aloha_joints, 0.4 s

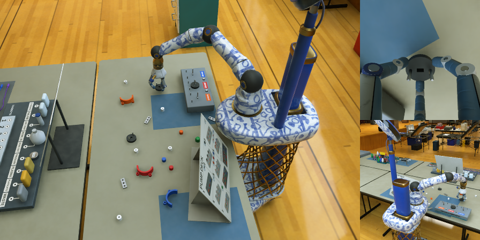R joints -113 -69 -130 74 -54 61 51, 500 -363 850, 1 0 -100, 48 -88 0, 48, tips 0 -32 146, 28 17 146, -27 16 146. Torso joints 578. Base. Camera 542 1174 2166, -7 -68 -73, -99 12 -1
[-1.977, -1.199, -2.273, 1.299, -0.943, 1.059, 0.896, 0.34, 0.000, -0.032, 0.146, 0.028, 0.017, 0.146, -0.027, 0.016, 0.146, 0.578, 0.000, 0.000, 0.000]

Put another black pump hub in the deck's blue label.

[-1.775, -1.142, -2.163, 1.463, -1.010, 1.081, 0.358, 0.23, 0.000, -0.019, 0.141, 0.012, 0.007, 0.140, -0.012, 0.007, 0.140, 0.578, 0.000, 0.000, 0.000]
